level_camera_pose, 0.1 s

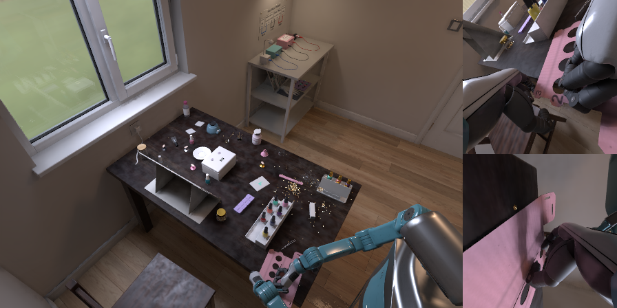R 196 1307 497, -62 72 32, -47 0 -89, 21, tips 16 22 106, 17 72 106, 6 44 74. L 120 1326 467, 2 100 -5, 38 -5 -92, 22, tips 17 -21 106, 17 -73 108, 6 -44 74. Base. Camera 2058, 0 71 71, 100 0 0
R549827374438572532453500411021t500500500i500500500m500500500 L530832367502600495538495408022t500500500i500500500m500500500 B500500500

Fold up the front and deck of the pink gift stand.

R549828374439572532454500411022i500501501 L530831366502600495538494408023i500501500
